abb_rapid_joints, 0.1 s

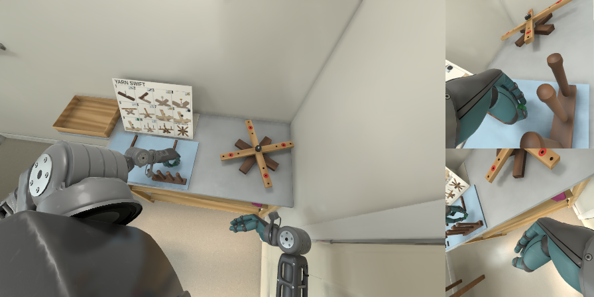R joints 14 14 -49 99 60 -88 54, 252 79 172, -87 36 -33, 46 37 -80, 10, tips 15 34 125, 21 59 125, 4 59 125, -12 60 122. L joints -61 12 32 112 62 -29 -36, 144 485 52, 0 0 -100, -99 -13 0, 9, tips 15 -34 124, 23 -57 125, 6 -58 125, -10 -42 56. Torso joints 553. Base. Head 61 62. Camera 192 56 879, 23 41 -88, 87 -49 0
T_ROB_R: MoveAbsJ [13.7,14.2,-48.8,98.8,60.2,-88.3,54.4], vmax, fine, tool0;
T_ROB_R: g_MoveTo 10.0;
T_ROB_R: Set_thumb [15.1,34.4,124.6];
T_ROB_R: Set_index [20.8,59.4,125.3];
T_ROB_R: Set_middle [4.0,59.4,125.2];
T_ROB_R: Set_ring [-12.5,60.3,121.9];
T_ROB_L: MoveAbsJ [-60.7,12.5,31.8,111.6,62.1,-29.5,-36.4], vmax, fine, tool0;
T_ROB_L: g_MoveTo 8.6;
T_ROB_L: Set_thumb [15.4,-34.1,124.0];
T_ROB_L: Set_index [23.1,-57.3,124.9];
T_ROB_L: Set_middle [5.8,-58.2,124.9];
T_ROB_L: Set_ring [-9.9,-42.1,56.3];
Set_torso [553.5];
Set_base [0.0,0.0,0.0];
Set_head [60.6,61.9];

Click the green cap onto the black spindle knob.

T_ROB_R: Set_thumb [15.1,34.1,123.9];
T_ROB_R: Set_index [20.8,59.6,125.4];
T_ROB_R: Set_middle [4.0,59.0,124.8];
T_ROB_R: Set_ring [-12.5,60.3,122.0];
T_ROB_L: MoveAbsJ [-56.5,11.0,31.5,114.2,53.6,-33.8,-29.7], vmax, fine, tool0;
T_ROB_L: g_MoveTo 0.0;
T_ROB_L: Set_thumb [15.5,-42.2,121.8];
T_ROB_L: Set_index [22.7,-54.9,123.9];
T_ROB_L: Set_middle [5.7,-54.0,123.0];
Set_base [0.0,0.1,0.0];
Set_head [60.5,61.9];
